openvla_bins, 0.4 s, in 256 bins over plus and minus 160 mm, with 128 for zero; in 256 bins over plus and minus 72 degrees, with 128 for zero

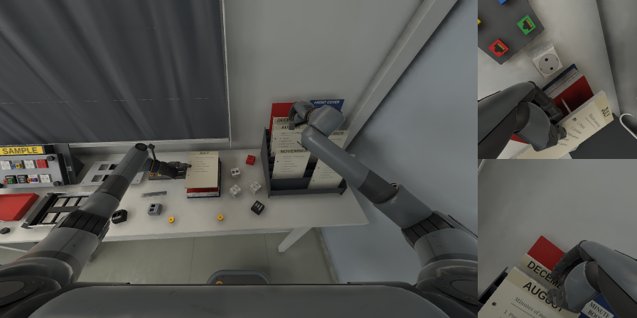R 229 -163 673, -2 25 97, -3 -97 25, 16, tips 16 31 123, 25 63 124, 6 63 124, -14 63 121. L -243 41 782, 99 -11 2, -5 -58 -81, 0, tips 16 -36 123, 24 -52 124, 6 -52 123, -13 -52 120. Base. Head 0 50. Camera 721, 0 -64 -77

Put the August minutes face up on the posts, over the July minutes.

128 142 140 128 127 127 43 128 128 128 128 128 128 128 128 128 128 128 128 128 129 128 128 120 135 0 124 152 139 129 114 134 128 122 131 128 124 129 128 128 128 128 128
